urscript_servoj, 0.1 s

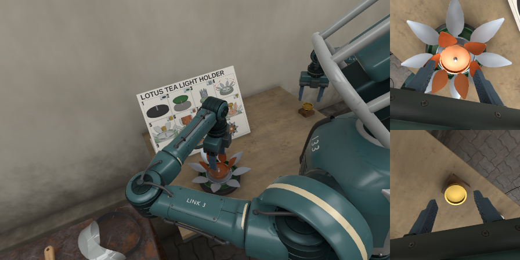R joints 100 88 -102 103 -90 87 -106, 375 -479 943, 1 1 -100, -86 -51 -1, 65. L joints 84 29 -80 109 87 -99 102, 405 78 969, 0 2 -100, 38 -92 -2, 69. Torso joints 387. Base. Camera -4 452 1571, 62 -45 -64, -66 -75 -11
servoj([1.7466, 1.5398, -1.7842, 1.7986, -1.5679, 1.5260, -1.8476]) # right
rq_move(104) # right
servoj([1.4624, 0.5046, -1.3991, 1.8991, 1.5159, -1.7334, 1.7767]) # left
rq_move(94) # left
set_torso([0.387])
set_base([0.000, 0.000, 0.0000])

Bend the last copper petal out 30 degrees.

servoj([1.4569, 0.5052, -1.4028, 1.8996, 1.5094, -1.7289, 1.7760]) # left
rq_move(32) # left
